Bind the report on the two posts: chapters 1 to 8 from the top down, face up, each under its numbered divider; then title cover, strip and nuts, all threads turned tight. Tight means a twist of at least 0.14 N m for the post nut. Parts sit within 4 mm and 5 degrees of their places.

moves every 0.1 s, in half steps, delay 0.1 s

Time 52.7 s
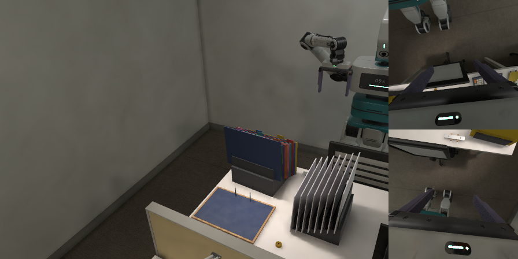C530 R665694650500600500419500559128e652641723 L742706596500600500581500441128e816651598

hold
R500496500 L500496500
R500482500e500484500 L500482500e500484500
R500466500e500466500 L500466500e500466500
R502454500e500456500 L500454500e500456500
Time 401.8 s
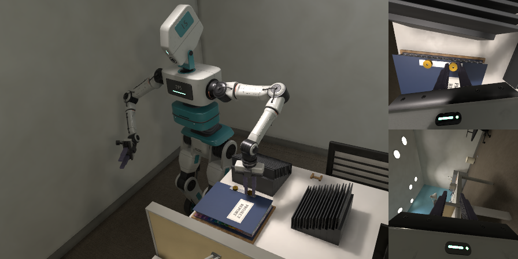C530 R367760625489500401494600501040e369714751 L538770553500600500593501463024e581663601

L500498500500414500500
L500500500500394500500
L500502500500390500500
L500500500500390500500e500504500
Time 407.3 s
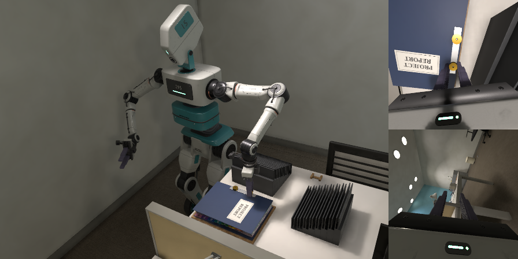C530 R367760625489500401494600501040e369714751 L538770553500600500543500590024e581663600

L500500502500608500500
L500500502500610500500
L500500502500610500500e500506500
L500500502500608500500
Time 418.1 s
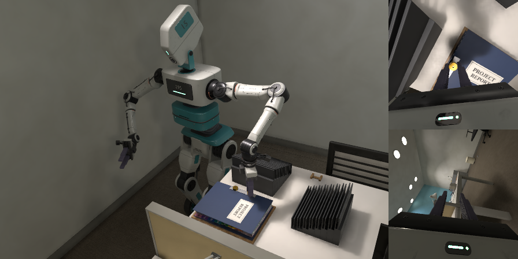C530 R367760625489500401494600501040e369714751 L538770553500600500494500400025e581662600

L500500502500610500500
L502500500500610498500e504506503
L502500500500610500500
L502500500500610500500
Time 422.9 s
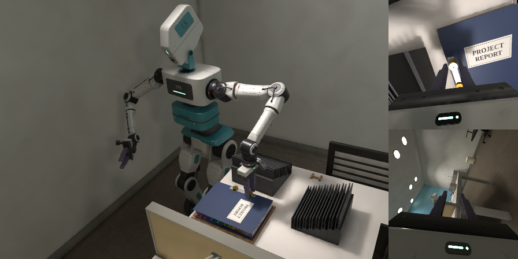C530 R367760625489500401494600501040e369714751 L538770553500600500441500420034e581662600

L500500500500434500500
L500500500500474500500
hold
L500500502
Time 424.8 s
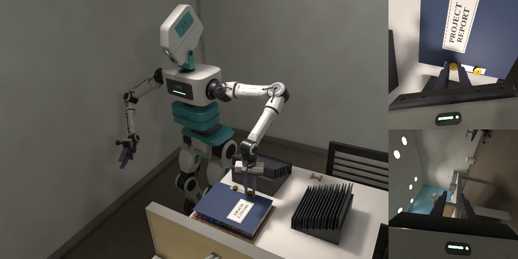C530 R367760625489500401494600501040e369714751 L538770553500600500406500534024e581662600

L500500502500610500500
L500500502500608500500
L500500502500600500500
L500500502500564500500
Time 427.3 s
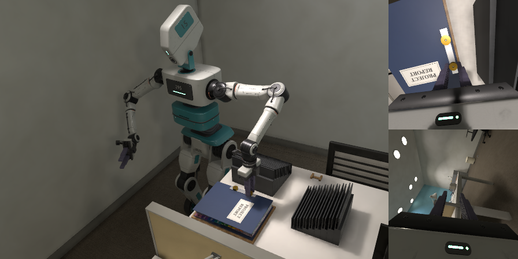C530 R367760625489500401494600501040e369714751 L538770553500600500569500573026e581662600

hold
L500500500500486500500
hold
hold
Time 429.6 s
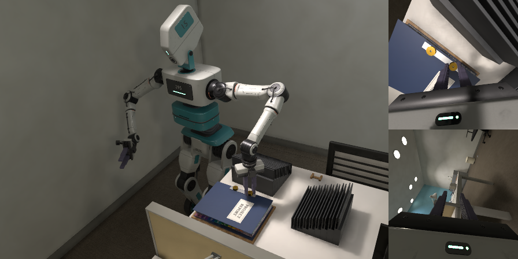C530 R367760625489500401494600501040e369714751 L538770553500600501599500514025e581662600

L500500500500488500500
hold
hold
hold
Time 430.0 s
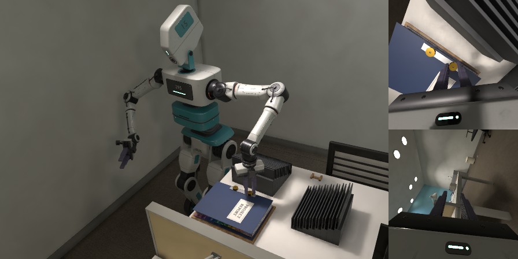C530 R367760625489500401494600501040e369714751 L538770553500600501599500514025e580662600

hold
L500498500500500500517
hold
hold
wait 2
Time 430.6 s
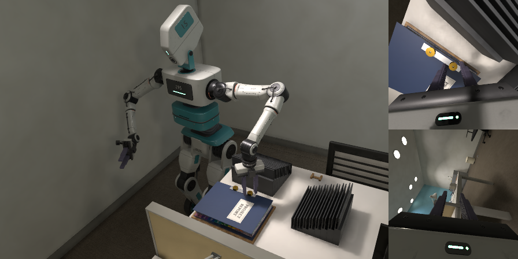C530 R367760625489500401494600501040e369714751 L538770553500600501599500515041e581661600

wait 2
L500492500
L499454504
L498414510
L496400526
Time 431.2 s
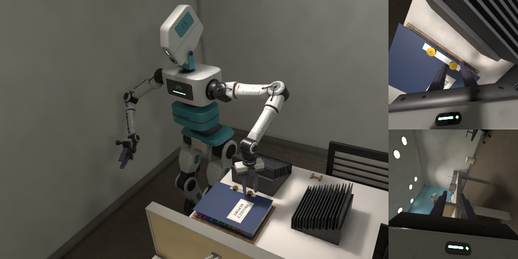C530 R367760625489500401494600501040e369714751 L538765553500600501599500515041e581659601

L491404541
L490408551e517462554
L490416551
L494450534
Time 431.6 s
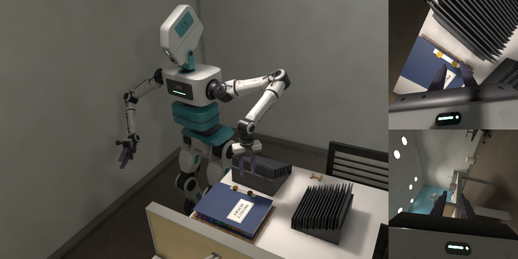C530 R367760625489500401494600501040e369714751 L536744561500600500599500514041e585649612

hold
hold
hold
L500500500
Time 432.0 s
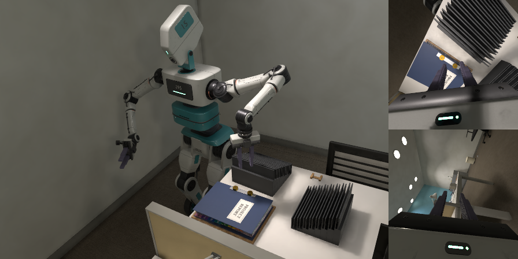C530 R367760625489500401494600501040e369714751 L536738565500600500599500514041e586647617

hold
hold
hold
hold
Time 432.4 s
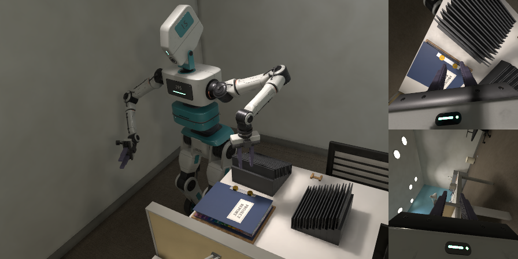C530 R367760625489500401494600501040e369714751 L536738565500600501599500514041e586647616

hold
hold
hold
hold
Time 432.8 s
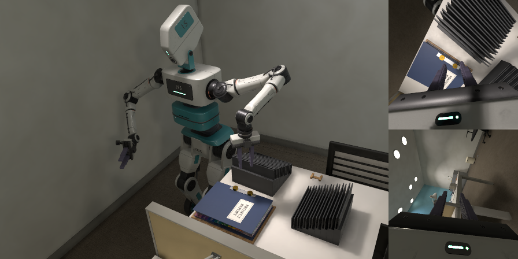C530 R367760625489500401494600501040e369714751 L536738565500600501599500514041e586647616

done
